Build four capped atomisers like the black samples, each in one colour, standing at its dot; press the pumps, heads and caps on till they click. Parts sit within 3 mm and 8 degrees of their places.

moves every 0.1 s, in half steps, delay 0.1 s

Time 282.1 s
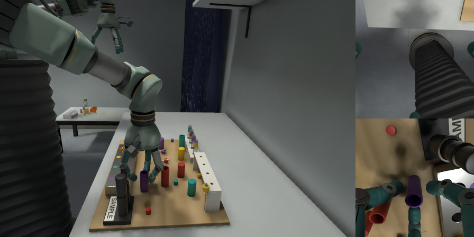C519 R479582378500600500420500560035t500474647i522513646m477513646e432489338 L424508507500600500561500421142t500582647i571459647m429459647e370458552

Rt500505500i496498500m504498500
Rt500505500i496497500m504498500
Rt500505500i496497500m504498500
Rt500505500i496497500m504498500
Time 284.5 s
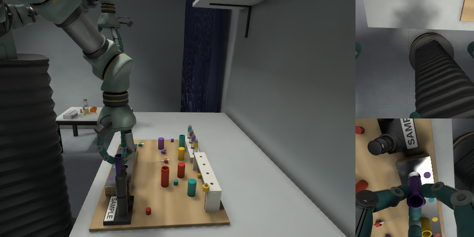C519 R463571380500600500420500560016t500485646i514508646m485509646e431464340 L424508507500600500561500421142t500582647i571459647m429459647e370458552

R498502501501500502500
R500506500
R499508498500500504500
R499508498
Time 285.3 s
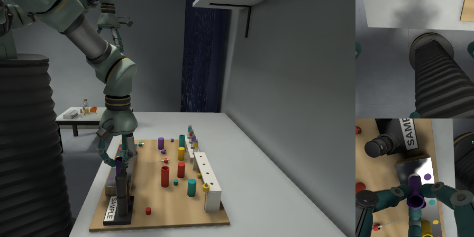C519 R463574380498600500420498560016t500485646i514508646m485509646e431467339 L424508507500600500561500421142t500582647i571459647m429459647e370458552

R497512499
R497510499
R496512500
R496510500
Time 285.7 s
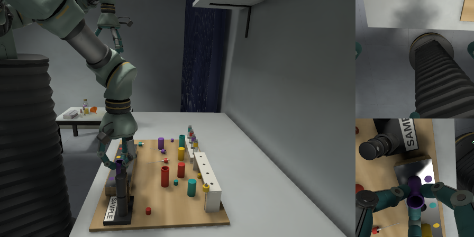C519 R463576380498600500420498560016t500485646i514508646m485509646e432470339 L424508507500600500561500421142t500582647i571459647m429459647e370458552

R496512500
R498512501
R498512501
R496512501
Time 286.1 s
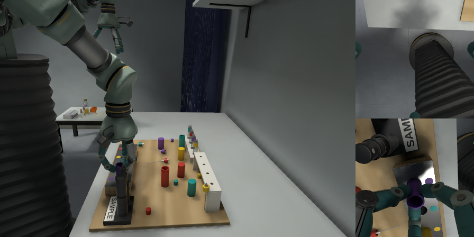C519 R463578380498600500420498560016t500485646i514508646m485508646e432472339 L424508507500600500561500421142t500582647i571459647m429459647e370458552

R496510500
R496508500
hold
hold
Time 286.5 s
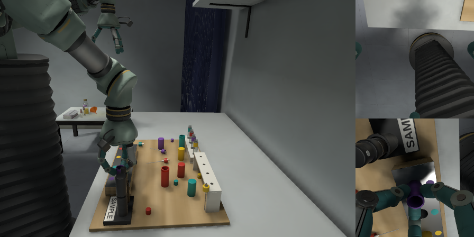C519 R463580380498600500420498560016t500485646i514508646m485508646e432474338 L424508507500600500561500421142t500582647i571459647m429459647e370458552

hold
Rt500511495i486492492m514491492
Rt500504499i495497498m505497498
R498496501t500499500i501500500m499500500
Rt500498500i502501500m498501500
Rt500497500i502502500m497501500
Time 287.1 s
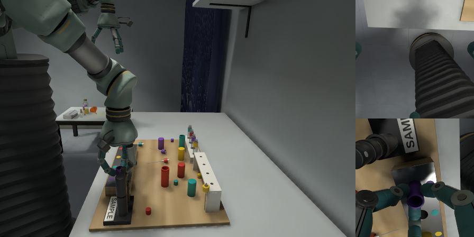C519 R463581380498600500420498560020t500483647i516509646m484509646e432475338 L424508507500600500561500421142t500582647i571459647m429459647e370458552

R496496500t500496500i503502500m497502500
R496492500t500493500i505503500m495503500
R496486500t500494500
R496474500
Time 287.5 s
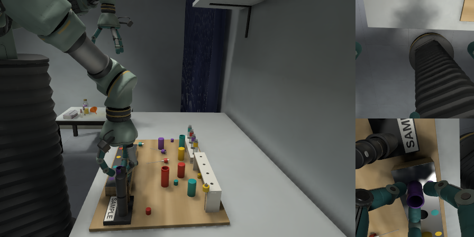C519 R463580380498600500420498560030t500477647i520511646m480511646e432475338 L424508507500600500561500421142t500582647i571459647m429459647e371458552

R500462500
R520442503t500499500
R543432507
R571446511499500498500
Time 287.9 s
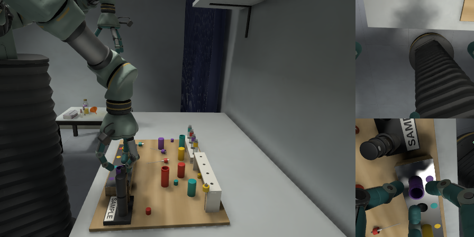C519 R464575381498600500420498560034t500475647i521512646m478513646e432470339 L424508507500600500561500421142t500582647i571459647m429459647e370458552

R585472515
R593498514
R598514510501502497500e500710504
R599522507
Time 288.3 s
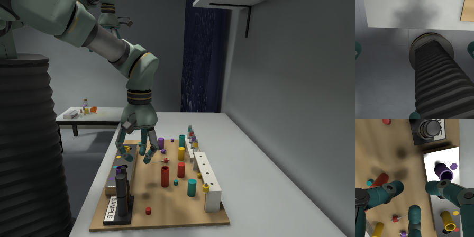C519 R478571383498600500420499559034t500475647i522512646m478513646e432478339 L424508507500600500561500421142t500582647i571459647m429459647e371458552

R585520510
R567516513
R541508512
hold
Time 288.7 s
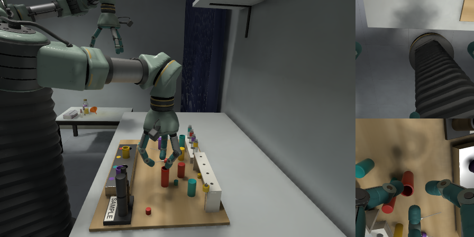C519 R491574384499600501420498560034t500474647i522512646m478513646e433505343 L424508507500600500561500421142t500582647i571459647m429459647e370458552

R506500504
hold
hold
hold
